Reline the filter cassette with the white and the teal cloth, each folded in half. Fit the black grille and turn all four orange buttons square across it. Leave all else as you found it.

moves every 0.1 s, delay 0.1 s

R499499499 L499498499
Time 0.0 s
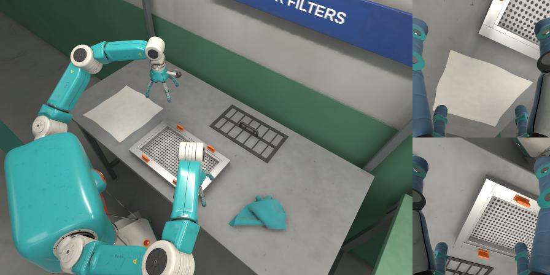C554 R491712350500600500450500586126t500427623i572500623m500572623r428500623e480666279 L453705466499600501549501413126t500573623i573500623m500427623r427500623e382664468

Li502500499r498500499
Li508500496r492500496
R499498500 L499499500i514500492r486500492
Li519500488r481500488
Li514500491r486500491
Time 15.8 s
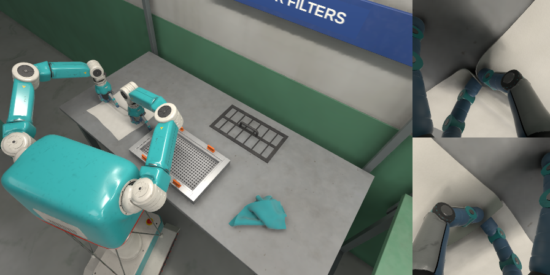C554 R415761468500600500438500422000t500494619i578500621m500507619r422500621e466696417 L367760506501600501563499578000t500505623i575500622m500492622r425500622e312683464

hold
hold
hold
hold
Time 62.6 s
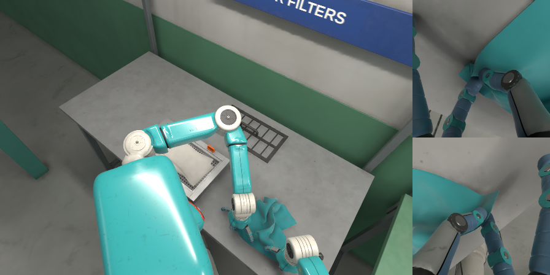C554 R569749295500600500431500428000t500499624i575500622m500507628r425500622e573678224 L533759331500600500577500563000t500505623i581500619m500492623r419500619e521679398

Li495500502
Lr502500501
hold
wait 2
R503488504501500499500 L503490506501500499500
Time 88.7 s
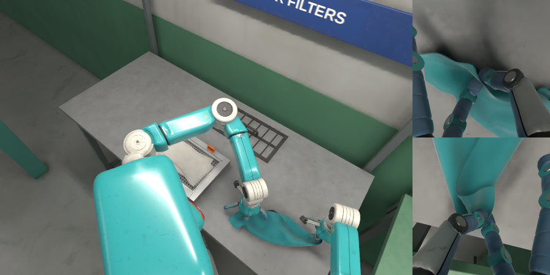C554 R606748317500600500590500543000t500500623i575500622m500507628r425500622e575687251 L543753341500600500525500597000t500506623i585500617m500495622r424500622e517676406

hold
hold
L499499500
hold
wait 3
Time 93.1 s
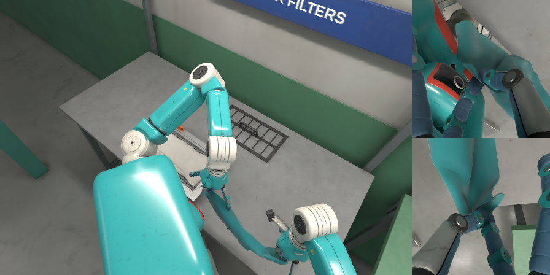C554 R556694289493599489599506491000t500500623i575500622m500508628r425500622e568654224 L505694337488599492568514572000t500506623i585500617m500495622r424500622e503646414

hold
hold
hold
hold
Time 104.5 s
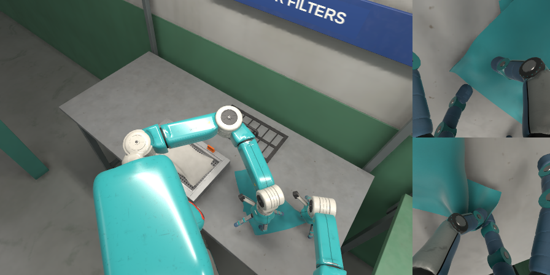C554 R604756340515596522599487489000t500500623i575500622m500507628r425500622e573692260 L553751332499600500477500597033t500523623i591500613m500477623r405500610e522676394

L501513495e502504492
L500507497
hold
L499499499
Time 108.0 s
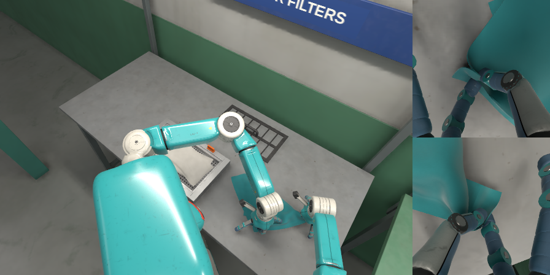C554 R604756340515596522599487489000t500500623i575500622m500507628r425500622e573692260 L554760330500600500482500598000t500505623i588500615m500492623r411500615e523678390

Li496500503r504500503
hold
Li498500501r502500501
Li499500500r501500500
hold
Li498500501r502500501
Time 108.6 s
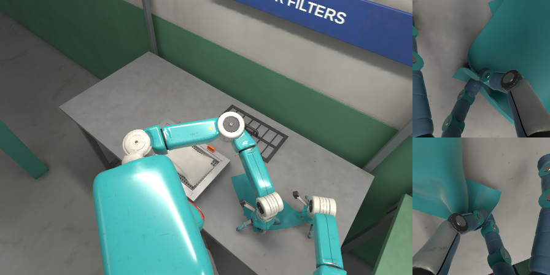C554 R604756340515596522599487489000t500500623i575500622m500507628r425500622e573692260 L554760330500600500482500598000t500505623i583500619m500492623r417500619e523678390

L499502500i495500502r505500503
L499496500i495500503
L498488500i496500502
L499482500i496500502
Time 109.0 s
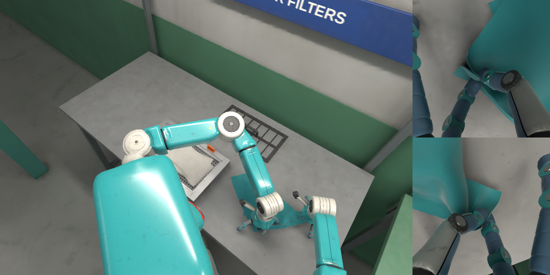C554 R604756340515596522599487489000t500500623i575500622m500507628r425500622e573692260 L554758331499600500482500598000t500505623i579500621m500492623r421500621e523677391

L499482499i498500501
L499488499i498500501
hold
hold
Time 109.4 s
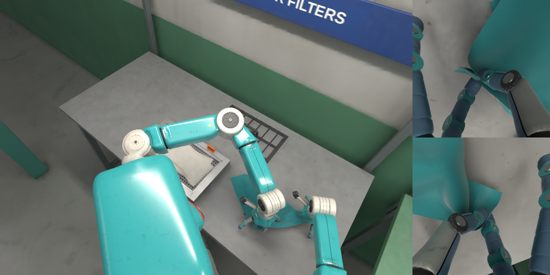C554 R604756340515596522599487489000t500500623i575500622m500507628r425500622e573692260 L554753330499600500482500598000t500505623i576500622m500492623r422500621e522674391

hold
hold
R501487501502504501500 L500487505500502499500
R503475503503509501500 L502475511501505498500
R504463504503514502500 L503464516502508497500
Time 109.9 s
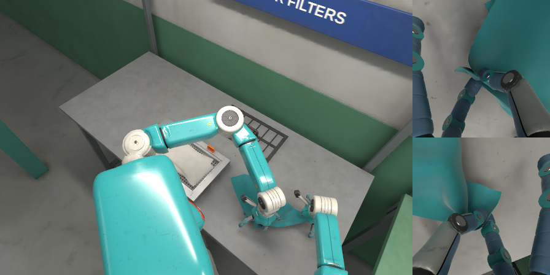C554 R605752340515596523598488485000t500500623i575500622m500507628r425500622e574692260 L554750332500600500484500599000t500505623i576500622m500492623r422500621e522673392

R505456505503517503500 L504457520502510497500
R507453505504520504500 L506454524503511496500
R507454505505522504500 L507456527503512496500
R507457505506524504500 L508459530504513496500
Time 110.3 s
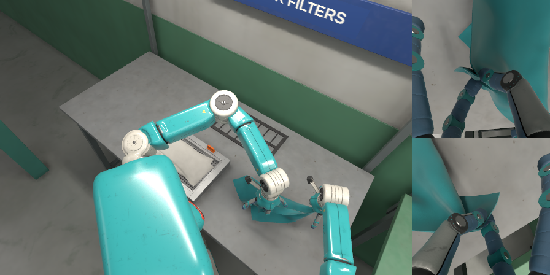C554 R608734342517596524591494459000t500500623i575500622m500507628r425500622e574683261 L557732342506600504500497600000t500505623i576500622m500492623r422500621e518662399

R507459506506525505500 L509461532505514496500
R507461506506526505500 L510462533505515496500
R507461506507526505500 L511462534505515496500
R506462506507526505500 L511464534505515496500
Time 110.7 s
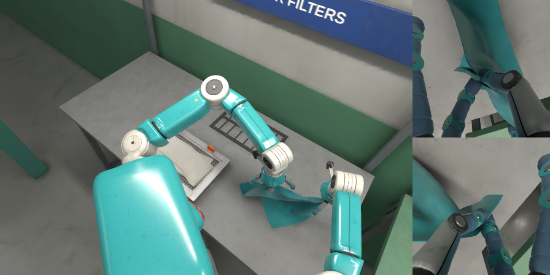C554 R611717345519595525569506428000t500500623i575500622m500507628r425500622e573675264 L562716356513599508521490597000t500505623i576500622m500492623r422500621e511654408

R505463506507527505500 L512465534505515496500
R504465506507527505500 L513468533506515496500
R503467506507526505500 L514469533507515497500
R503469507508526506500 L515470533507515497500
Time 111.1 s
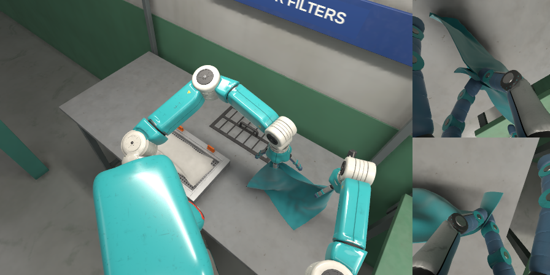C554 R614702348522594527535519408000t500500623i575500622m500507628r425500622e570667269 L568701371521597512541480589000t500505623i576500622m500492623r422500621e504649414

R502470507508527506500 L515472533506514496500
R502472508508527506500 L515475532506514496500
R501475509508526506500 L516478531507515497500
R501479510508525506500 L516481530508515497500
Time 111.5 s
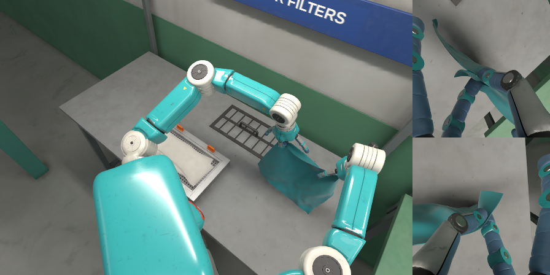C554 R615690351524593529494531405000t500500623i575500622m500507628r425500622e566661275 L575690385529595515558470576000t500505623i576500622m500492623r422500621e500646418

R501482509508525505500 L516484528508513497500
R500487508506520504500 L512488523506511498500
R500490505505514504500 L508492516505508498500
R500494503503508502500 L504495508
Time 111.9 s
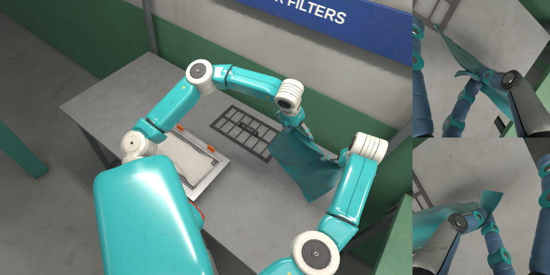C554 R616684355527591530462539416000t500500623i575500622m500507628r425500622e561657282 L582684396535592519569461561000t500505623i576500622m500492623r422500621e499646419

hold
hold
R499499499
hold
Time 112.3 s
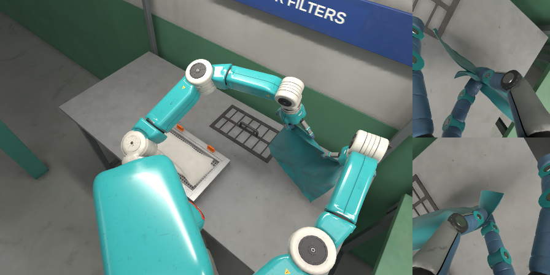C554 R616683356528591530458540419000t500500623i575500622m500507628r425500622e560656284 L583684398536591520570460559000t500505623i576500622m500492623r422500621e499646419

hold
hold
hold
hold
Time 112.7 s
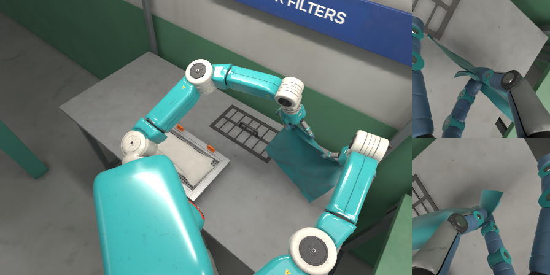C554 R616683356528591530458540419000t500500623i575500622m500507628r425500622e560657284 L583684398536591520570460559000t500505623i576500622m500492623r422500621e499646419

L499498499500501500500
hold
hold
L499499500
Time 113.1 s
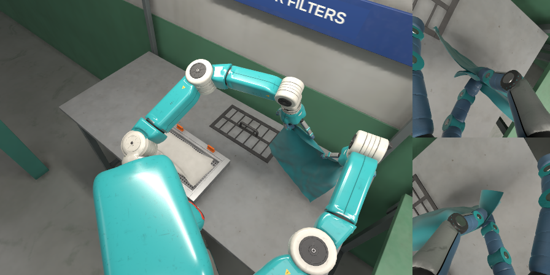C554 R616683356528591530458540419000t500500623i575500622m500507628r425500622e560657284 L583684397536591519570460559000t500505623i576500622m500492623r422500621e499646419

hold
hold
hold
hold
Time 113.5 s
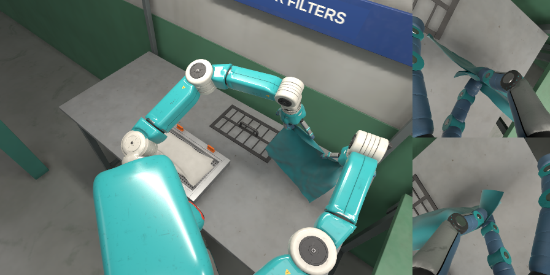C554 R616683356528591530458540419000t500500623i575500622m500507628r425500622e560657284 L583684397536591519570460559000t500505623i576500622m500492623r422500621e499646419

hold
hold
hold
hold
